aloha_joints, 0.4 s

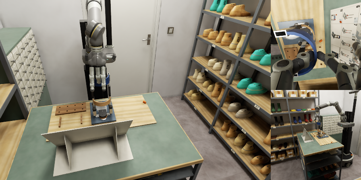R joints -5 33 -10 73 -19 85 -21, 702 -18 352, 5 -1 -100, 99 -16 5, 1, tips 0 -14 175, 30 95 176, 0 10 178, -30 103 174. Torso joints 863. Base. Camera 1594 -71 858, -80 25 -55, 27 96 4
[-0.090, 0.568, -0.178, 1.278, -0.339, 1.492, -0.361, 0.01, 0.000, -0.014, 0.175, 0.030, 0.095, 0.176, 0.000, 0.010, 0.178, -0.030, 0.103, 0.174, 0.863, 0.000, 0.000, 0.000]

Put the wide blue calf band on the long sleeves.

[-0.085, 0.584, -0.169, 1.350, -0.289, 1.372, -0.322, 0.00, 0.000, -0.001, 0.169, 0.030, 0.095, 0.176, 0.000, -0.010, 0.167, -0.030, 0.108, 0.170, 0.863, 0.000, 0.000, 0.000]
